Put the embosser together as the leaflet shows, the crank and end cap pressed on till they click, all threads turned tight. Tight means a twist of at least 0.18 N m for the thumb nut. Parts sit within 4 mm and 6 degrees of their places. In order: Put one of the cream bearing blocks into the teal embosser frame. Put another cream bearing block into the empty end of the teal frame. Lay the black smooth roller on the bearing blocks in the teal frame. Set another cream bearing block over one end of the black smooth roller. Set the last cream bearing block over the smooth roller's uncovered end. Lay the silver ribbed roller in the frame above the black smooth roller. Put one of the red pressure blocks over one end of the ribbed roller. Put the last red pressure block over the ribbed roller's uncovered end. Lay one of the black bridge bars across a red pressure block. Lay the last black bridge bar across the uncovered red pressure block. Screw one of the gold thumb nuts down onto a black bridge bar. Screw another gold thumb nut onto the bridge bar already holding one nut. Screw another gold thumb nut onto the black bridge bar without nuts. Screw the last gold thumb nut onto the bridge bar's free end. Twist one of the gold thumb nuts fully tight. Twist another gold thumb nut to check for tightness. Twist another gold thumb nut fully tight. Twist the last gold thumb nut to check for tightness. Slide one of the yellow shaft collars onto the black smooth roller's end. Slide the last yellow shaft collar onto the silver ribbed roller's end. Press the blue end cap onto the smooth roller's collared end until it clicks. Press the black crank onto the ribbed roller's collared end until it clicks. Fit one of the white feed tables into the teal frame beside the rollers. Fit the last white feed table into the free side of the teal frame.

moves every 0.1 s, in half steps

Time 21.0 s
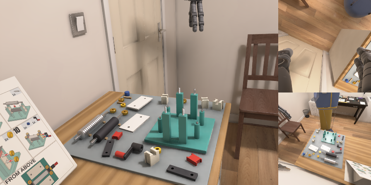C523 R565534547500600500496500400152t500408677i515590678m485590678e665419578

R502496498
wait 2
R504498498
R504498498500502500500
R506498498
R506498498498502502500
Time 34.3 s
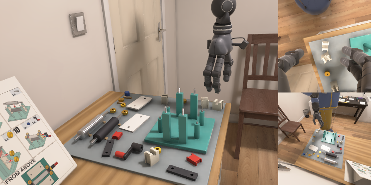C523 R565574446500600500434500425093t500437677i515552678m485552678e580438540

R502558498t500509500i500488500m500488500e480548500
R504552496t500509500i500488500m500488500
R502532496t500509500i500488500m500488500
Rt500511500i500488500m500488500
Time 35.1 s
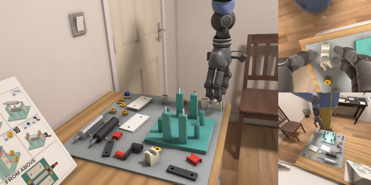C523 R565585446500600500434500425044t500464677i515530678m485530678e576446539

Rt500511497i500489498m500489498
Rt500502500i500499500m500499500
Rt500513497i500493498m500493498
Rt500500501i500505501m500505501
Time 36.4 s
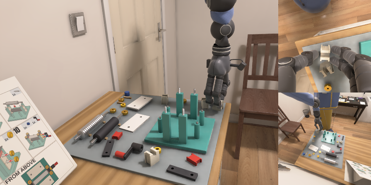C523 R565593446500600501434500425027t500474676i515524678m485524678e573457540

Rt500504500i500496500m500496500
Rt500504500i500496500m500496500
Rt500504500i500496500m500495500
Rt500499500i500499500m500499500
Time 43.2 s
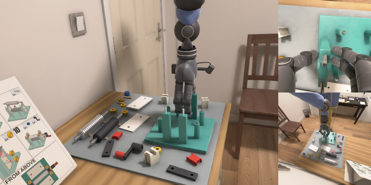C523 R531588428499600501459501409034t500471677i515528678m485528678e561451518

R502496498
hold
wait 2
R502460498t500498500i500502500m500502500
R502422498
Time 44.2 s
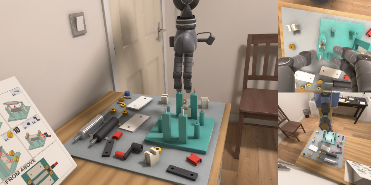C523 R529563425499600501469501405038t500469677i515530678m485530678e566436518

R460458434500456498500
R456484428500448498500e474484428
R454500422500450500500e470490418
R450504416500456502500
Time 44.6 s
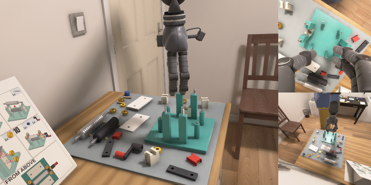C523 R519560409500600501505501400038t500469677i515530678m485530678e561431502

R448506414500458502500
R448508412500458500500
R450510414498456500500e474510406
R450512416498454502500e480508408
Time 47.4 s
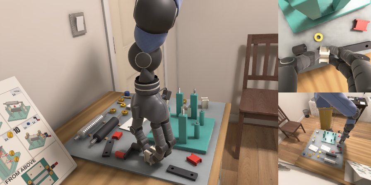C523 R498593377499600500567501426017t500479676i515519678m485519678e546451459

R508426504500520500500e510462518
R518416514500534500500e512460532
R528420522500546500500e512468546
R536424534500556500500e514472560
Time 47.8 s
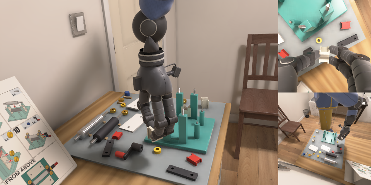C523 R501577380499600500548501412017t500479676i515519678m485519678e548442467

R542420540500562500500e518470568
R548422542500566498500e518474568
R546428540500568498500e518480564
R542448536500568498500e514492558
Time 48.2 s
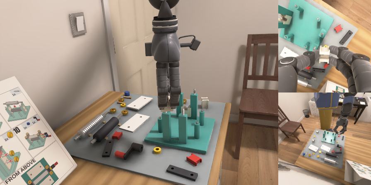C523 R511561389498600500501500400017t500479676i515519678m485519678e553435482

R538474532500566498500e508508548
R526514522500554498500e496528530
R514544510500538498500e488542512
R506536502500520498500
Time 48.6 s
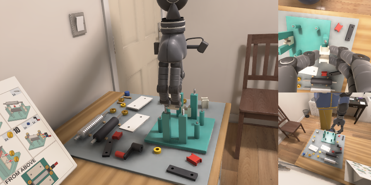C523 R516564394499600500460500409017t500479676i515519678m485519678e553439490

hold
R504496498
hold
hold
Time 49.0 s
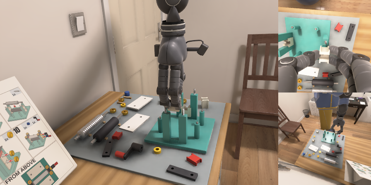C523 R516564394499600500459499409017t500479676i515519678m485519678e553441490

hold
R500500496
hold
hold
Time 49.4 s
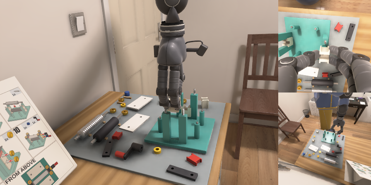C523 R516564394499600500459499409017t500479676i515519678m485519678e553441490

hold
R502508498500502500500
R502518496
R502520496
R502514496
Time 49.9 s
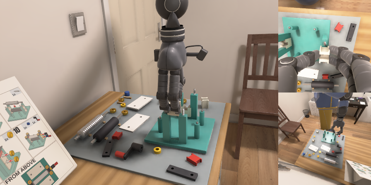C523 R516568394500600500458500409017t500479676i515519678m485519678e552443490

hold
hold
hold
hold
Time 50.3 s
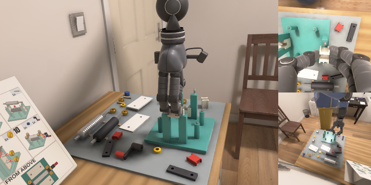C523 R516568394499600500458499409017t500479676i515519678m485519678e552444490

R502532500
R502566500e486542494
R504580500
R502570500
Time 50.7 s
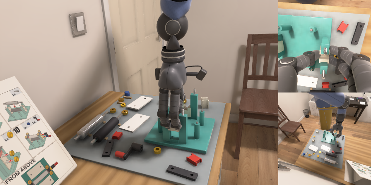C523 R516582394500600500458500409017t500479676i515519678m485519678e550451488

R504552500500500502500
R502530500
R504512500
hold
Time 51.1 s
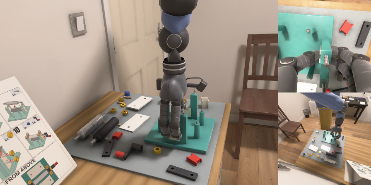C523 R516588394499600500458499409017t500479676i515519678m485519678e548456488

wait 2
Rt500509497i500493498m500492498
R502498500t500501500i500499500m500499500
Rt500498500i500501500m500501500
Rt500497500i500502500m500502500
Rt500496500i500503500m500503500
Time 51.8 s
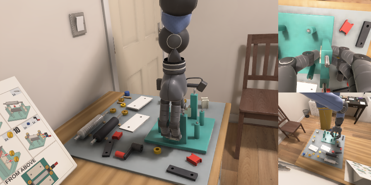C523 R516588394499600500458499409023t500476676i515522678m485522678e548456488

R502498498t500494500i500507500m500507500
Rt500496500i500507499m500507499
Ri500505500m500505500
Rt500499500i500502500m500502500
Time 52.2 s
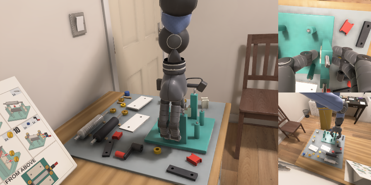C523 R516588394499600500458499409034t500472676i515528678m485528678e548457488

hold
R502478498t500501500i500499500m500499500
R502442498t500506499i500495499m500495499e508466500
R500414498500498500500t500502500i500498500m500498500e514446502
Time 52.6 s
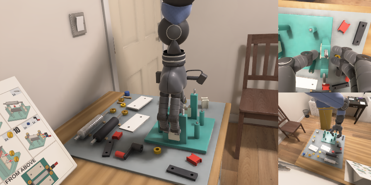C523 R516580394499600500458499409029t500474676i515526677m485526678e549453489

R502406498500494500500t500499500i500500501m500500501e518442506
R492416498502480500500t500497501m500501501
R476434500502458500500i500501500m500501500
R464460500502444498500
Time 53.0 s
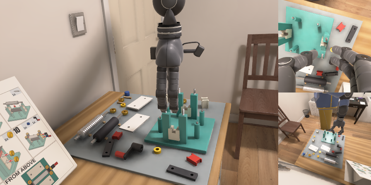C523 R513564395499600500479500402032t500472677i515527678m485527678e553440489

R460488502502438498500e502480480
R458506500500438500500e498488476
R458516500500438500500e496496476
R452524502500438502500e492506472
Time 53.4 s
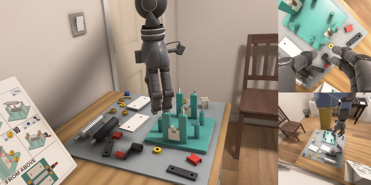C523 R503566395500600500526500403033t500472677i515527678m485527678e553437484

R444532502500438502500e490512466
R438538502500438502500
R434540504500438502500
R434540504500438502500
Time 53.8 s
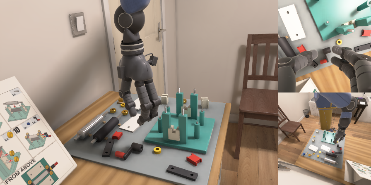C523 R489575397500600499567499426033t500472677i515527678m485527678e551439476

R434540502500438502500e480544462
R434538502502438502500e480552462
R434540504500438502500e480558466
R434538502500438502500e480566466
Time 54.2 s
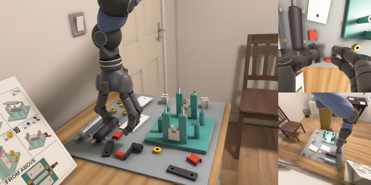C523 R474584398501600499593499464033t500472677i515527678m485527678e547448468

R436538504500438502500e482568468
R454530502500454502500e486556470
R480512498500478504500e492532484
R498500498
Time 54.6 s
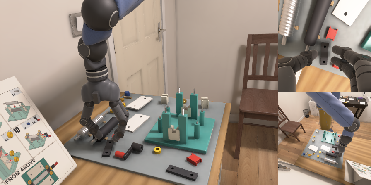C523 R465590398500600499600500491033t500472677i515527678m485527678e544458463

hold
hold
hold
R500526496502500500500t500504500i500496500m500496500
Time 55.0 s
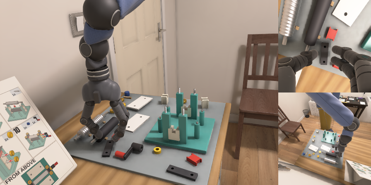C523 R465589398500600499600500491033t500472677i515527678m485527678e544458464

R500546494502498500500t500505500i500495500m500495500
R502536494t500505500m500495500
R502508498t500505500i500495500m500495500
Rt500505500i500495500m500495500
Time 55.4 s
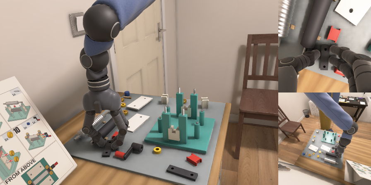C523 R465596398500600500600500492020t500478677i515521678m485521678e543463462

Rt500505500i500495500m500495500
R502498498t500505500i500495500m500495500
Rt500501500i500499500m500499500
Rt500504498i500498498m500497498
Rt500505497i500497498m500496498
R502498496t500506498i500495499m500495499
R502498484m500495499
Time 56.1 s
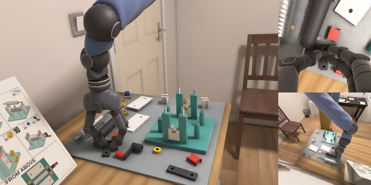C523 R465596398500600500600500492014t500482676i515519678m485519678e543463462

R502498474
R502500478t500504499
hold
hold
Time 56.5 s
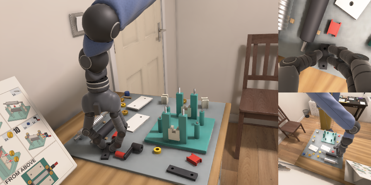C523 R465596394500600500600500492012t500483676i515517678m485517678e543463459

hold
R502498498
hold
R502498498
hold
R502498498
hold
Rt500503499i500497499m500497499
hold
